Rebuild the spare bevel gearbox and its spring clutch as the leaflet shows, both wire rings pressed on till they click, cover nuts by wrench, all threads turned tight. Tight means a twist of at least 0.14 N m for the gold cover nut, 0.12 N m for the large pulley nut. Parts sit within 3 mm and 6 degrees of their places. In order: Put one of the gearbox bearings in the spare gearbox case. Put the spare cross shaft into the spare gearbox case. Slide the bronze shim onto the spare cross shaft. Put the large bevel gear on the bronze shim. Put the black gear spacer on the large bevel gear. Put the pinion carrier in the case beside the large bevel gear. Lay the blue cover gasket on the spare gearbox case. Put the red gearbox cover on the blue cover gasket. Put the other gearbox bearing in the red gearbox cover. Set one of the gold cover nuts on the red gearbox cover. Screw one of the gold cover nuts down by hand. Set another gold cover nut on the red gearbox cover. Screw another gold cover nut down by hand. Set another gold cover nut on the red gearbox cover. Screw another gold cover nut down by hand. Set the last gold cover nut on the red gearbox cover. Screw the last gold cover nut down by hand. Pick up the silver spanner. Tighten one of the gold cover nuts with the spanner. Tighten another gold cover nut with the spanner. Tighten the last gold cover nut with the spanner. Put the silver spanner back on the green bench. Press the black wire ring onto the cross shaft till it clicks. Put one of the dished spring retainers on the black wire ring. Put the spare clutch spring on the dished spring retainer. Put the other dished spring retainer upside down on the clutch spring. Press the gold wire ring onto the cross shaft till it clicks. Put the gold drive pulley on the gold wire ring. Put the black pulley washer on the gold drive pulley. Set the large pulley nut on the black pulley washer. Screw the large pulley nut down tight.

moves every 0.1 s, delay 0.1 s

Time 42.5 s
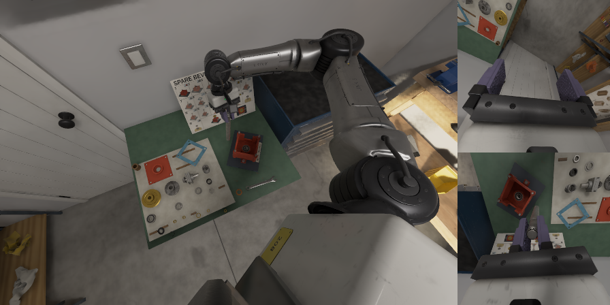C568 R503622330520594473421500439015e575572348 L372549215500600500432500426094e414503145 E453568

R546518501499470500500e532500493
R540519500499474499500e528501494
R532517500500479499500
R519517501500487500500
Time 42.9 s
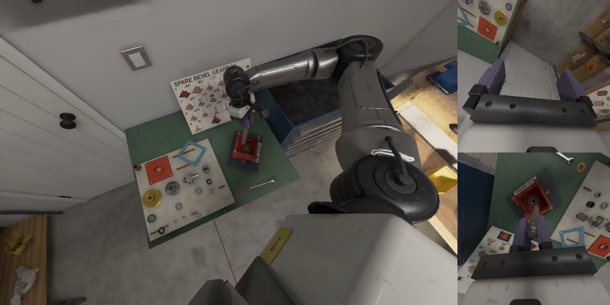C568 R523631335529594483449500414015e589573349 L374550220500600500432500427094e415504149 E453568

R509517501500494500500
R502511500
R500504500
hold
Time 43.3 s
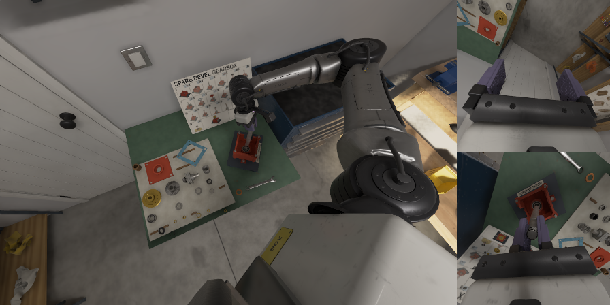C568 R525636335530594484453500412015e591575349 L374550220500600500432500427094e416504149 E453568

hold
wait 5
R498498501
hold
hold
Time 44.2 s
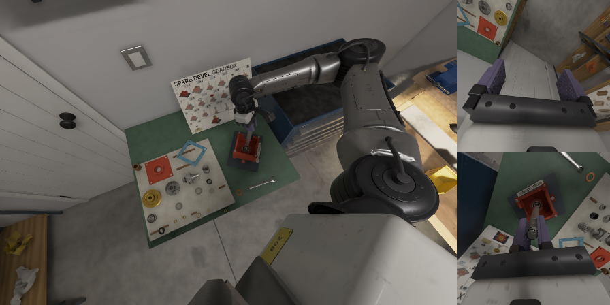C568 R525636335530594484453500412015e590575349 L374550220500600500432500427094e416504149 E453568

R500499500
hold
R500500500
R501507500
R501514500
R501521500
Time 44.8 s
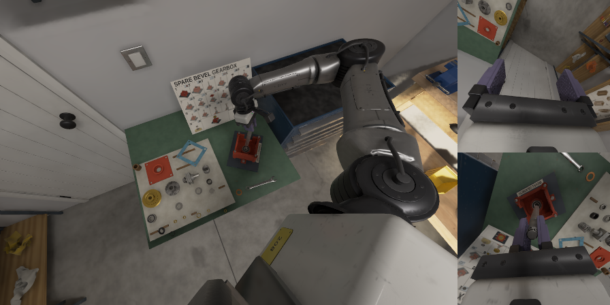C568 R525638335530594484453500412015e590576349 L374550220500600500432500427094e416504149 E453568

R500523501
R500521500
R500517500
R500512500
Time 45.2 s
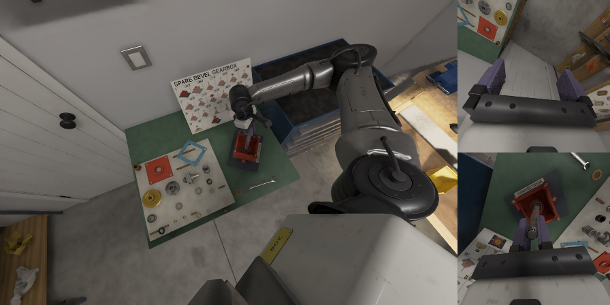C568 R525647335530594484453500412015e589579349 L374550220500600500432500427094e416504149 E453568

R500508501
R500504501
hold
hold
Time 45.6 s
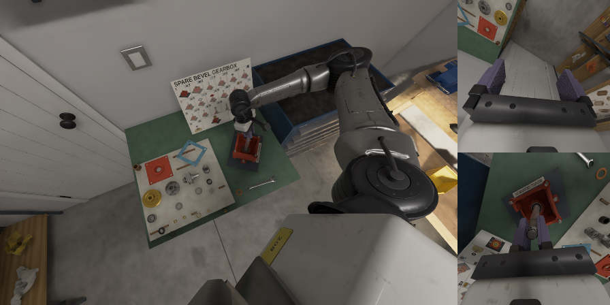C568 R525651335530594484453500412015e588580348 L374550220500600500432500427094e416504149 E453568

hold
R500504500
R500509500
R500512500
R500510500
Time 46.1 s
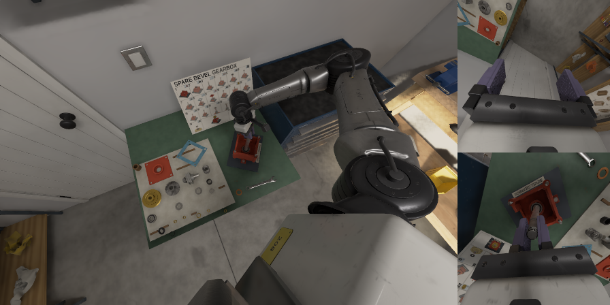C568 R525654335530594484453500412015e587582348 L374550220500600500432500427094e416504149 E453568

R500506500
hold
hold
hold
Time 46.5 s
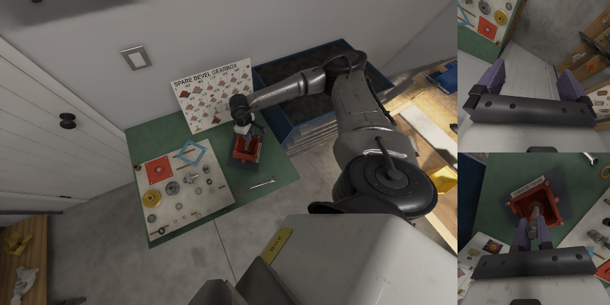C568 R525656335530594484453500412015e587583348 L374550220500600500432500427094e416504149 E453568

R500501500500500500510
hold
hold
hold
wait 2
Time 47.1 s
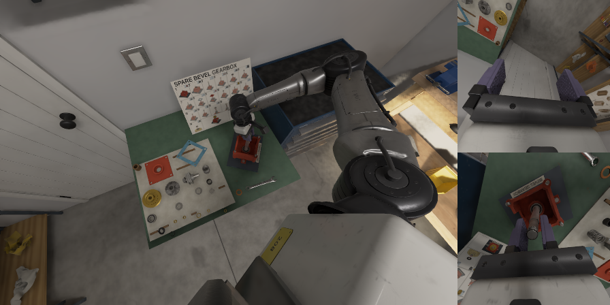C568 R525656335530594484453500412025e587583348 L374550220500600500432500427094e416504149 E453568

hold
hold
R500486500
R500472501
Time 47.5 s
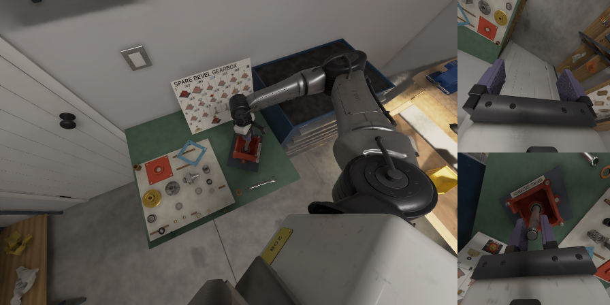C568 R525656335530594484453500412025e587582348 L374550220500600500432500427094e416504149 E453568

R500461501
R500459498499501499500
R498469484497507497500e499488502
R496486470495514494518
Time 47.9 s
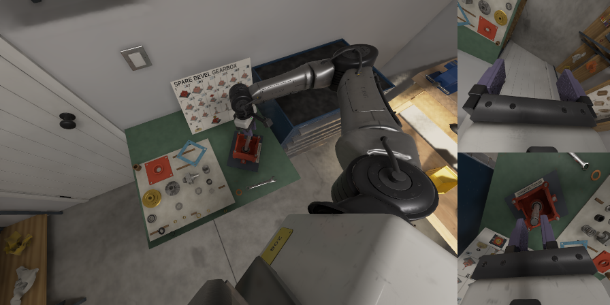C568 R525640334530594483452500412025e590576349 L374550220500600500432500427094e416504149 E453568

R494506457494518492500
R493520450492521491500
R493528448491522492500
R493532450491522492500
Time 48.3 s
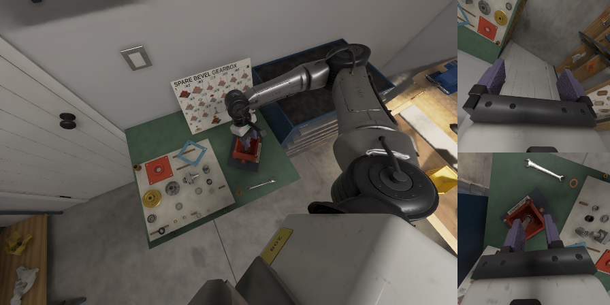C568 R523644316534588466430499429043e583582349 L374550220500600500432500427094e416504149 E453568

R493534453492521493500
R492536454491521494500
R492538456491520495500
R492539458491519496500e490528492
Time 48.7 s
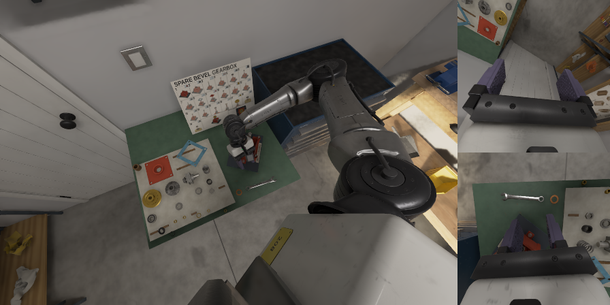C568 R519658296529579446412500453043e577594347 L374550220500600500432500427094e416504149 E453568

R492540459491518497500
R492540461492518497500
R494538466493516498500
R495533474495512499500
